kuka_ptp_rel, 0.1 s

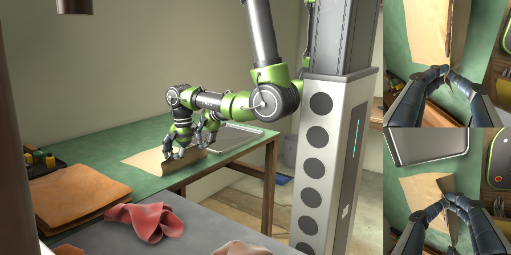R joints -66 -10 95 -64 -66 -97, 364 60 77, 40 -1 -91, -91 0 -40, 0, tips 0 -4 146, 12 5 147, -12 7 148. L joints 1 -24 115 0 -99 -2, 365 227 78, 53 0 -85, -85 0 -53, 0, tips 0 6 145, 12 -4 147, -12 -3 146. Torso joints 715. Base. Camera -468 974 534, 66 -68 -30, -72 -69 -1

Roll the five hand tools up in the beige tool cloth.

R: PTP_REL {A1 1.18, A2 0.45, A3 0.13, A4 1.82, A5 0.34, A6 -1.67}
L: PTP_REL {A1 0.07, A2 0.88, A3 -0.50, A4 0.12, A5 -0.98, A6 -0.07}
